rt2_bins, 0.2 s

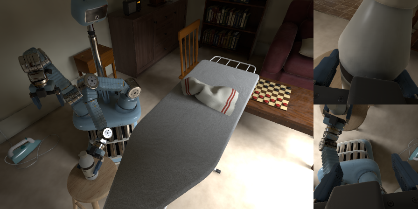R 425 -204 907, 0 0 -100, 0 -100 0, 94. L 572 -110 537, 80 -49 -34, -52 -85 0, 94. Camera 1224 158 1521, -74 15 -65, 20 98 0

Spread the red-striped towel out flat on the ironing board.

0 128 128 128 128 128 128 0 112 138 148 128 128 128 0
